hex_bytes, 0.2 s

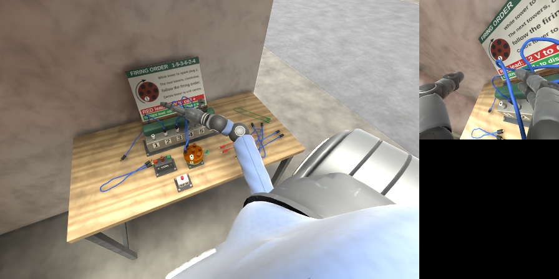R -181 610 713, -84 11 53, 42 76 50, 113, tips 0 -65 177, 15 64 178, -15 76 177. Base. Head -38 50. Camera 900, 0 77 64, 100 0 0

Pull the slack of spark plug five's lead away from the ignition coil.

7F88067DC7EE7F47F536E8007F47FB800800800800800800800800800800800
